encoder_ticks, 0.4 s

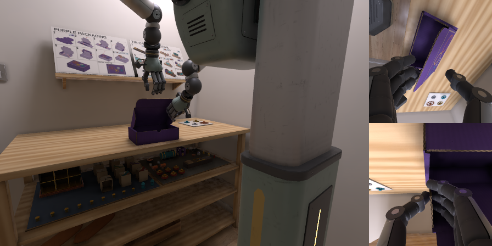R joints 93 21 -126 119 -62 -61 94, 544 -109 922, 74 0 -68, -2 100 -3, 0, tips 0 -9 145, 23 2 145, 0 8 147, -23 8 146. L joints 116 17 -112 108 -64 6 15, 528 20 1064, 23 -8 -97, 95 25 20, 53, tips 0 36 145, 23 -35 146, 0 -35 146, -23 -34 147. Torso joints 796. Base. Camera -278 398 1059, 80 -57 -18, -58 -82 1
3106,2290,616,3403,1338,1355,3119,0,0,-9,145,23,2,145,0,8,147,-23,8,146,3366,2238,775,3275,1317,2115,2216,53,0,36,145,23,-35,146,0,-35,146,-23,-34,147,796,0,0,2048

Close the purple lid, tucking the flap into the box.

3105,2289,617,3402,1336,1354,3121,0,0,-2,142,23,3,145,0,0,144,-23,5,145,3323,2039,743,2987,1293,2216,1995,54,0,37,145,23,-35,146,0,-35,146,-23,-35,147,796,0,0,2048
